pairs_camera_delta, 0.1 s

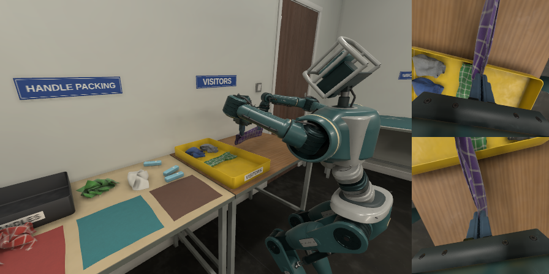R 359 -61 1264, -17 93 33, -60 -36 71, 2. L 224 -23 1157, 4 88 47, 62 35 -71, 2. Base. Camera 1287, -2 -95 -30

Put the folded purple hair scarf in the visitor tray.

R: position x=+0 y=+0 z=+0 grip=-2 | L: position x=+0 y=+0 z=+0 grip=-2 | base forward=-7 left=+35 turn_left=+0.0
